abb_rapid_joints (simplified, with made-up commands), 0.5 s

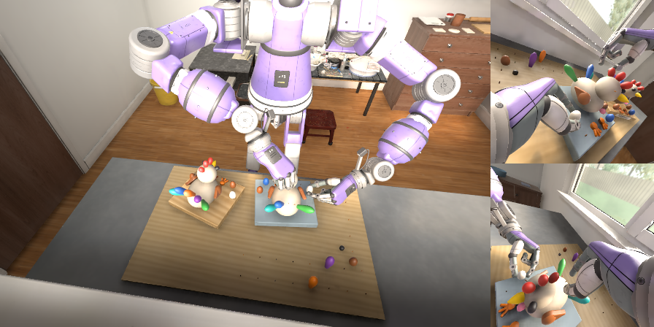R joints 109 32 -117 112 49 -29 62, 433 36 166, -7 19 -98, 69 71 9, 10, tips 15 29 125, 15 64 125, 7 44 74, -10 41 66. L joints 58 64 -93 94 10 26 113, 358 138 57, -25 -86 -44, -97 24 7, 8, tips 15 -30 124, 15 -62 125, 6 -45 63, -11 -44 55. Torso joints 498. Base. Camera 911 -11 728, -69 -10 -72, -14 99 0
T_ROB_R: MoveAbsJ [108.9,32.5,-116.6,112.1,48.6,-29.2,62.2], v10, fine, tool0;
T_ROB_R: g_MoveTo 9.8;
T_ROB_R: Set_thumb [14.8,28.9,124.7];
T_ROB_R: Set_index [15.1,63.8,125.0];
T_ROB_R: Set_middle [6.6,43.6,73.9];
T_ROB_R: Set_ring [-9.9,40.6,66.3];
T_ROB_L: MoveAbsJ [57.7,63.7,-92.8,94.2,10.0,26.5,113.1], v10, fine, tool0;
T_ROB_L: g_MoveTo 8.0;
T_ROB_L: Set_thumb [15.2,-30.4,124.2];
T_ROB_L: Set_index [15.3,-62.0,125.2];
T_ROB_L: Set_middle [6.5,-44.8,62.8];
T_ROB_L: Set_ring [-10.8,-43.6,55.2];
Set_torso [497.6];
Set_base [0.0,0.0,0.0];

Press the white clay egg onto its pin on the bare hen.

T_ROB_R: g_MoveTo 10.3;
T_ROB_R: Set_thumb [15.3,28.7,124.8];
T_ROB_R: Set_index [14.7,64.2,124.9];
T_ROB_R: Set_middle [6.6,43.5,73.7];
T_ROB_R: Set_ring [-9.9,40.7,66.3];
T_ROB_L: MoveAbsJ [56.8,62.9,-92.5,92.9,10.2,27.0,112.4], v20, fine, tool0;
T_ROB_L: g_MoveTo 0.0;
T_ROB_L: Set_thumb [17.2,-46.7,118.4];
T_ROB_L: Set_index [18.2,-45.8,120.4];
T_ROB_L: Set_ring [-10.8,-43.7,55.2];
Set_base [0.0,-0.1,0.0];
